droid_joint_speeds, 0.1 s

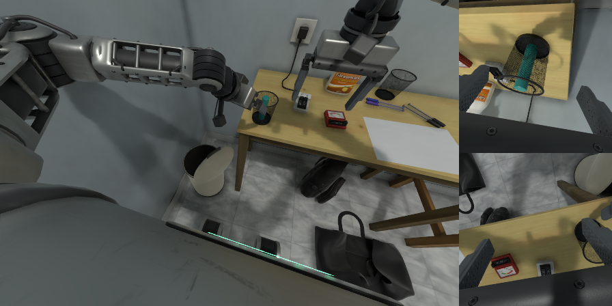R joints 101 29 -88 93 -80 97 -115, 455 -98 934, 0 0 -100, 0 100 0, 110. L joints 85 43 -96 116 49 -57 65, 503 81 841, 58 -31 -75, 38 92 -8, 110. Torso joints 302. Camera 107 20 1161, 52 16 -84, 29 -96 0

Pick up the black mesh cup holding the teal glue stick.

[0.00, 0.00, 0.00, 0.00, 0.00, 0.00, 0.00, 0.00, -0.63, -0.05, 0.03, 0.20, -1.67, 0.05, 0.76, 0.00, 0.000]
